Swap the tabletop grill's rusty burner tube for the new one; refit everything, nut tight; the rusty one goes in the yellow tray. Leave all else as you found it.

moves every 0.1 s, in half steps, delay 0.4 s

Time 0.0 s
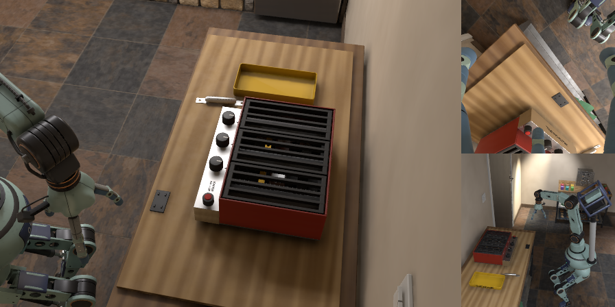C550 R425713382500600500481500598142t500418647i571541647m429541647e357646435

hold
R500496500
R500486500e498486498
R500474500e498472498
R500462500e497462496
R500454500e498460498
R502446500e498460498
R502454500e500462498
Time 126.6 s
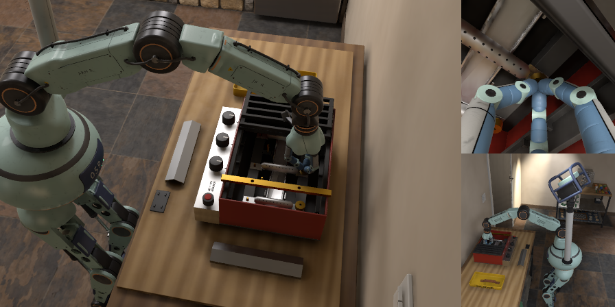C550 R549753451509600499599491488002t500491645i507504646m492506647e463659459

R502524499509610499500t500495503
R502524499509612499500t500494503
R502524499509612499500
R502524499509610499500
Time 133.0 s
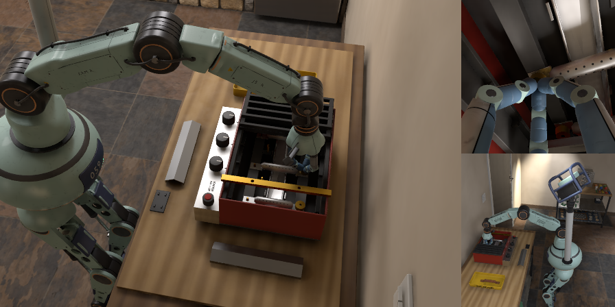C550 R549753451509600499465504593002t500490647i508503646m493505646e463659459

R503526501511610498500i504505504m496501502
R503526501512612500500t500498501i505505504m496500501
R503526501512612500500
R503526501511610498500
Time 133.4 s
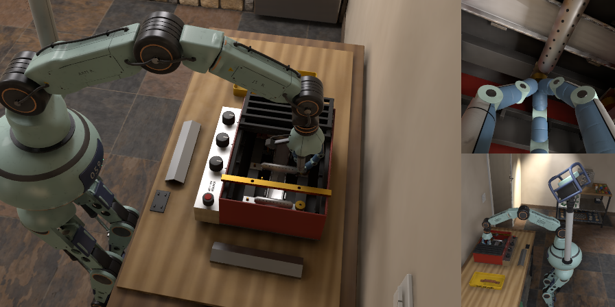C550 R549753451509600498552497586002t500491646i507504646m493507647e463660459

R503526501509612499500t500497502m496499501
R503526498510612501500i506506504
R503526498509610499500
R503526498509612499500m495498501
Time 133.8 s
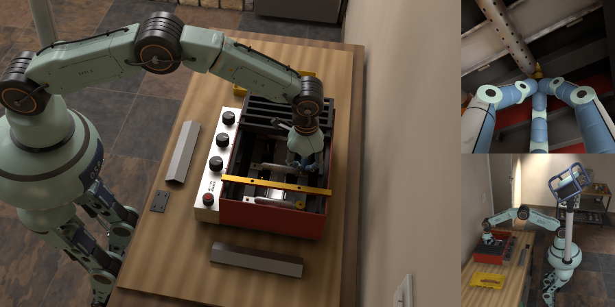C550 R549753451509600499597491521003t500491646i507504646m492506647e463659459

R502526499511610498500i506507503
R502526499511610498500t500496503
R501526497509612499500i506506503
R501526497509612499500m494497502
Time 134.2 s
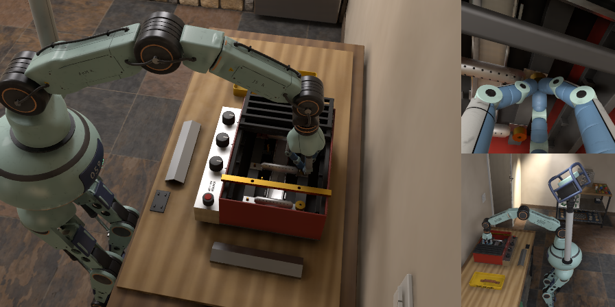C550 R549753451509600499586492450003t500491646i508504647m492507646e464660459

R501526497509610499500t500495503
R501526497510610501500i505504502
R501526497510610501500
R499526498510610501500t500495502i505504502
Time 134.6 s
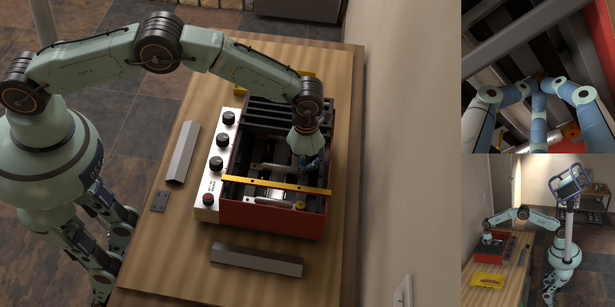C550 R549753451509600499523497403004t500491646i510506648m492506646e463659459

R500526500510610501500
R500526500508610502500m494499503
R500524500508600502500
R500524500507584500500
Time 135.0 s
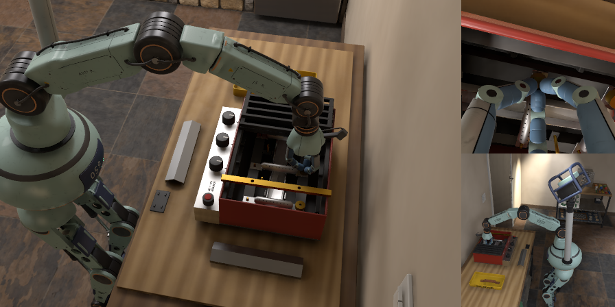C550 R549754451510600499438506422004t500490647i509506647m492504646e463659459

R503524501504550499500i504505503m494501503
R503524501501518502500t500501500m493501504
Rt500503499i504505504
Rt500504498
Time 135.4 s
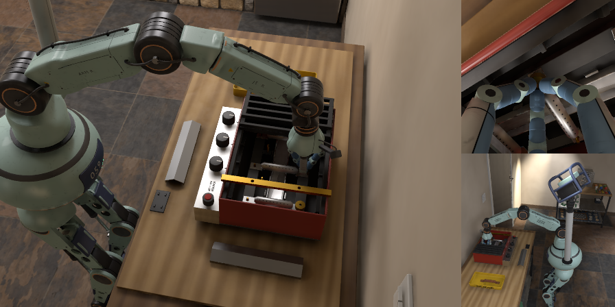C550 R549754451509600499402509483006t500487648i509504646m492504646e463659459

R500522500t500499499i508506504m491505504
R500514500t500498499m490506504
R501504502500498500500i509506504m490507504
R500498500498474501500i510506504m490507504
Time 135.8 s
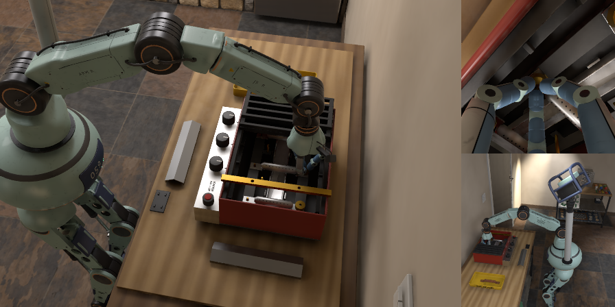C550 R549754451509600499401509490004t500489647i508506646m491502646e464660459

R498496501496446501500m491507503
R498498501494418502500i500498499
R500498500492400503500t500501500i494495497m504499498
R500500500491390501500t500503499i489493495m511495496
R500502500491390501500m511495496
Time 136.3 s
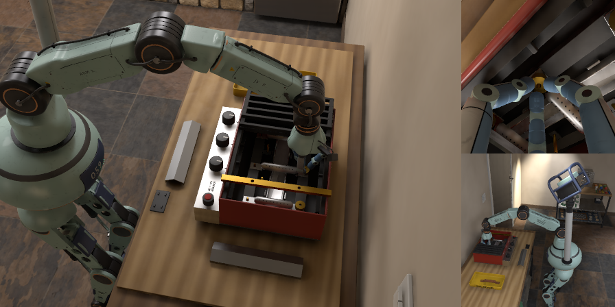C550 R549753451508600499403508476017t500486647i516511649m484507649e463659459

R499500498491390501500m508496497
R500502500491390501500i500499500m501499499
R500502500489390502500t500502499i499499499m502499499
R498502501489390502500t500499500i501500500m500500501
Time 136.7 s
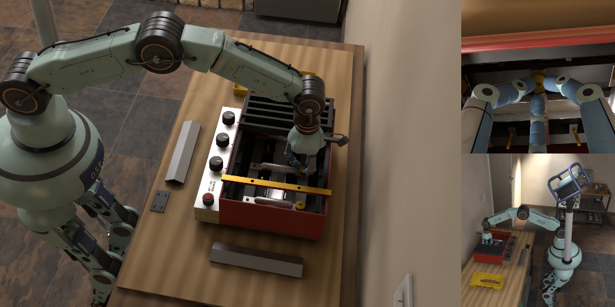C550 R549753451509600499446504416009t500488646i510506646m488507647e463659459

R500500500491390501500t500501499i498499499m502499499
R500500500492388503500t500501500
R500502500491388504500t500501500
R500502500489392502500i499500500
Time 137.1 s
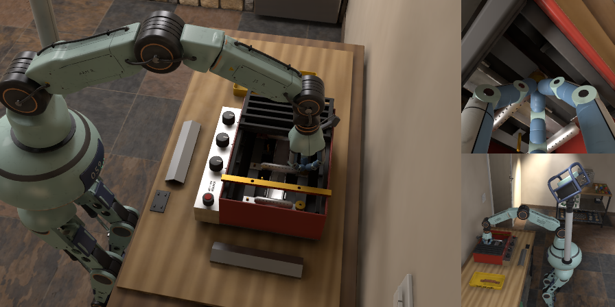C550 R549753451509600499515498401003t500490645i507504645m492505645e463659459

R500500500491390501500
R500500500491388501500
R500502500491388501500
R500502500489390502500
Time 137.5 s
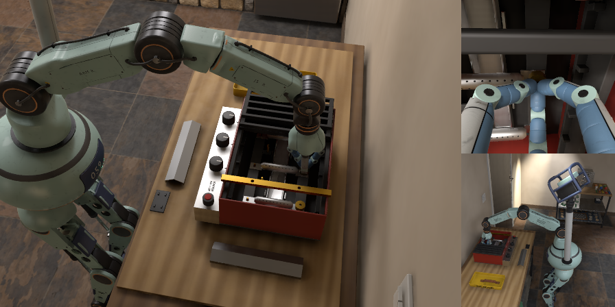C550 R549753451508600499583493445001t500490645i507504645m493504645e463659459

R500500500489390502500
R498500501491390501500
R498500501491390501500
R499500498489392502500
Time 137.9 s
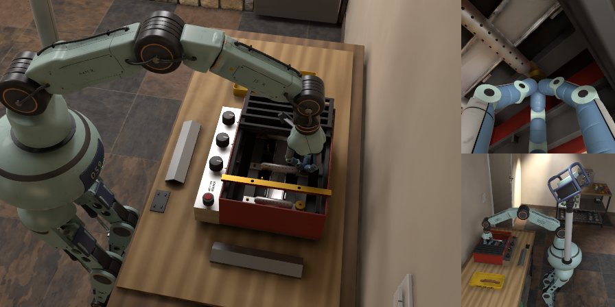C550 R549753451509600499593492535001t500490645i507504645m493504645e463659459

R500500500489392502500
R500502500489392502500
R500502500491390501500
R500500500492390503500
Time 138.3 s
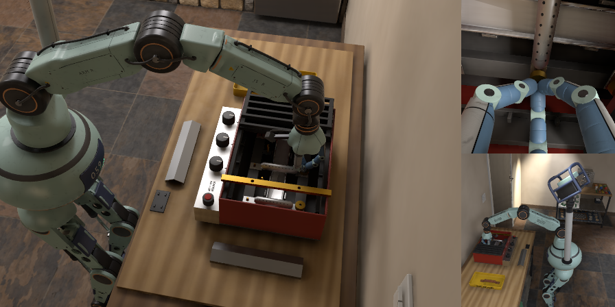C550 R549753451509600499546497589001t500490645i507504645m493504645e463659459

R500500500489390502500
R500502500491394501500
R500504500491410501500
R500510500494430502500
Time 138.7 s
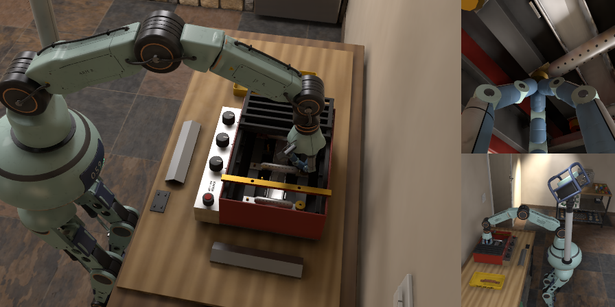C550 R549753451509600499456505590001t500490645i507504645m493504645e463659459

R500518500498462501500
R500522500500488500500
R500522500
Ri499500500m502500500
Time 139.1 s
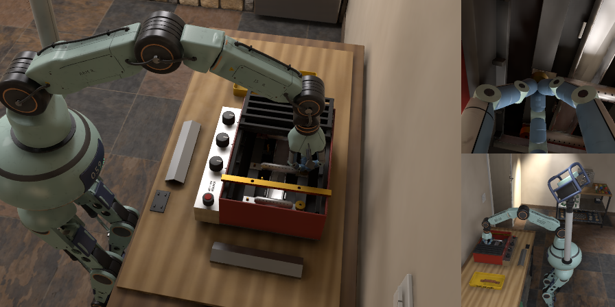C550 R549753451509600499410508544001t500490645i507504645m493504645e463659459

hold
hold
R502522499503534501500
R502524499506570501500
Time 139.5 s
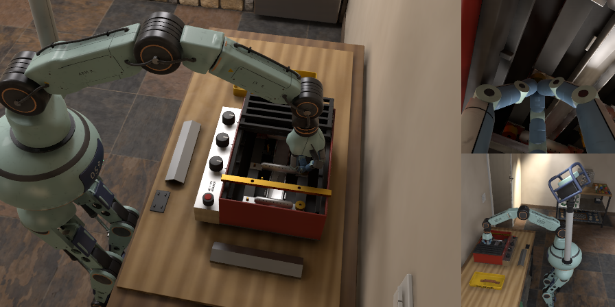C550 R549754451509600499404509527001t500490645i507503644m492503644e464660459

R502524499507592500500
R502526499510604501500
R500526500510610501500
R500526500510610501500
R500526500510612501500
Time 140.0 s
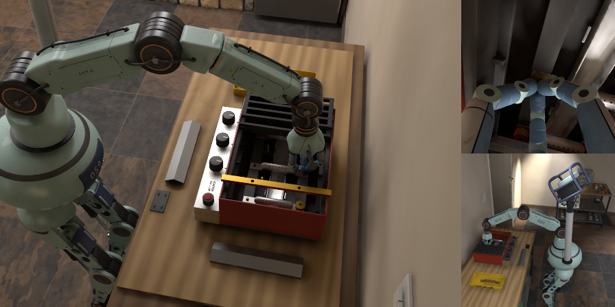C550 R549754451509600499414509550001t500490645i507504644m493504644e464660459

R500526500510610501500
R500526500510612501500
R500526500512612500500
R501526502512612500500
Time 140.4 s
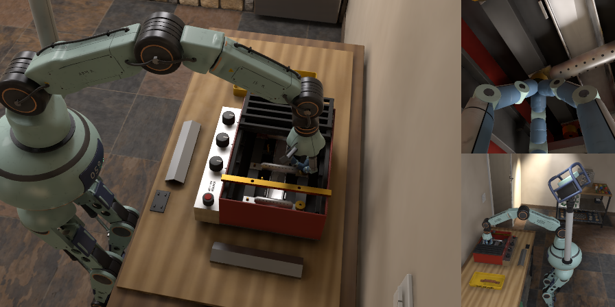C550 R549754451509600499474504597001t500491644i507504644m493505644e464660459

R501526502512612500500
R501526502511610498500
R501524502511612498500
R503524501510610501500
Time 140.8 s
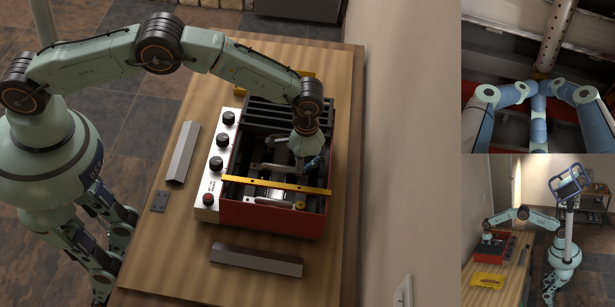C550 R549754451509600499561496579000t500492644i507505644m493505645e464660459

R503524501510612501500
R503524501511610498500
R503524501511608498500
R503524501509612499500
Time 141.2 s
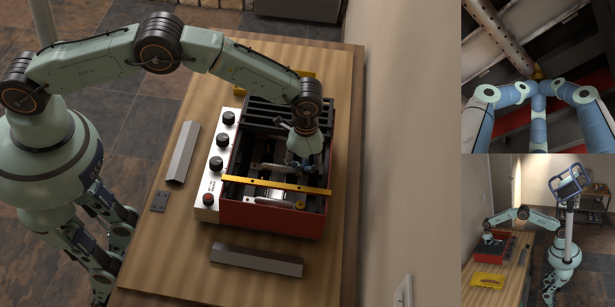C550 R549754451509600499599491510000t500492644i507505644m493505645e464660459

R503524501509610499500
R503524501511612498500
R503524501511610498500
R504524499509610499500
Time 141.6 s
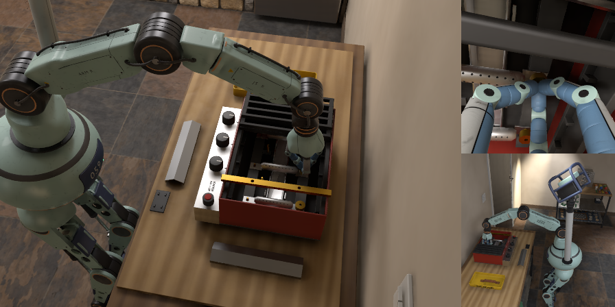C550 R549754451509600499575493434000t500492643i507504645m494505644e464660459

R504524499509610499500
R503524498509612499500
R502524499509610499500
R502524499509612499500
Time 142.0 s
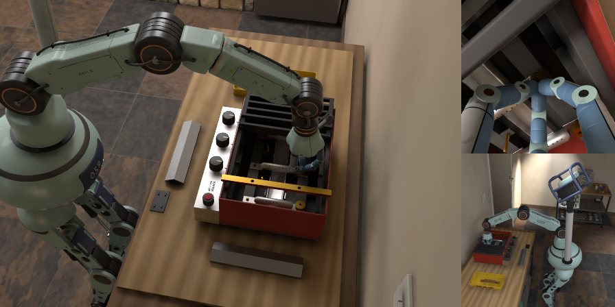C550 R549754451509600499504499400000t500492644i507504645m494505644e464660459

R502524499509608499500
R502524499509600499500
R502524499507584500500
R502524499504550502500
